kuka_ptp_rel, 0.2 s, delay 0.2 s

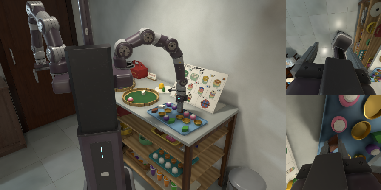R joints 88 65 35 67 0 13 38, 73 -578 31, 0 1 -100, -80 60 0, 30. L joints 35 17 30 113 0 19 -19, 313 363 270, 0 0 -100, 27 -96 0, 94. Torso joints 881. Base. Camera -1199 -86 790, 89 -15 -43, -18 -98 -3

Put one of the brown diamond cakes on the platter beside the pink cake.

R: PTP_REL {A1 -0.02, A2 -2.10, A3 0.12, A4 1.50, A5 -0.01, A6 0.50, A7 0.03}
R: GRIP(29.2)
L: PTP_REL {A1 -0.06, A2 -0.04, A3 0.00, A4 0.04, A5 -0.04, A6 -0.01, A7 0.10}
